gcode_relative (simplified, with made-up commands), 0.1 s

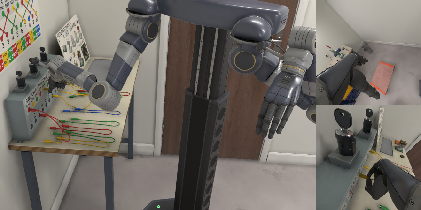R 205 -646 127, 20 -33 -92, -86 -51 0, 0, tips 15 39 106, 19 54 110, 7 45 63, -10 43 56, -22 42 51. L 264 369 405, 0 0 -100, -100 0 0, 96, tips 15 12 123, 21 -106 124, 4 -106 125, -13 -107 122, -28 -104 102. Base. Camera 1074 550 885, -72 -48 -50, -58 81 5

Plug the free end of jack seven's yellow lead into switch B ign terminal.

T1 G91 G1 X-0.1 Y0.9 Z-1.2
T2 G91 G1 X0.5 Y-1.0 Z0.2
M100 (base) 0.3 -0.5 0.0
